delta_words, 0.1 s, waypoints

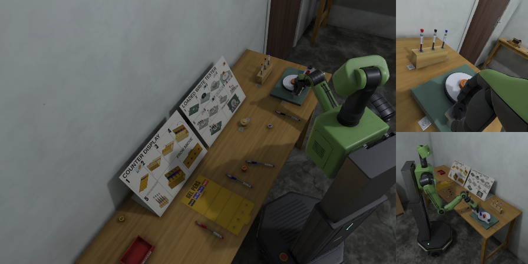R 420 1201 1138, -20 98 4, 17 0 98, 40, tips 15 20 124, 24 73 125, 6 77 125, -10 40 66. Base. Camera 1294, -9 80 59, 99 11 0

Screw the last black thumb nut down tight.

R down 1 tipaway 0 open 5t500498500i500502500m499506500r500500500
